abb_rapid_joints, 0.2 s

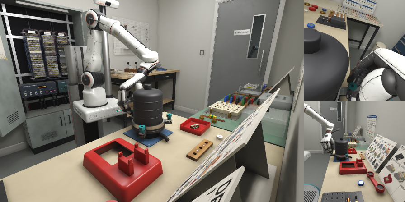R joints -27 5 122 -64 88 128, 489 38 91, 25 -7 -96, -25 -97 0, 16, tips 19 48 176, 34 84 179, 9 86 177, -14 57 87, -30 57 78. Torso joints 465. Base. Camera 1123 -361 361, -74 61 -29, 63 77 1
MoveAbsJ [-26.6,5.2,121.9,-63.9,88.3,128.2], vmax, fine, tool0;
g_MoveTo 16.0;
Set_thumb [19.0,47.7,176.4];
Set_index [34.4,84.4,178.6];
Set_middle [9.0,85.6,177.3];
Set_ring [-13.8,56.8,87.2];
Set_little [-29.5,56.9,78.4];
Set_torso [464.7];
Set_base [0.0,0.0,0.0];

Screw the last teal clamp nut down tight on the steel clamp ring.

MoveAbsJ [-24.1,14.1,110.6,-60.4,103.0,133.9], vmax, fine, tool0;
g_MoveTo 0.9;
Set_thumb [22.0,55.7,174.4];
Set_index [33.4,80.4,177.6];
Set_middle [9.0,82.6,176.3];
Set_ring [-13.8,56.8,86.2];
Set_little [-28.8,57.0,77.8];
Set_base [0.0,-0.1,0.0];
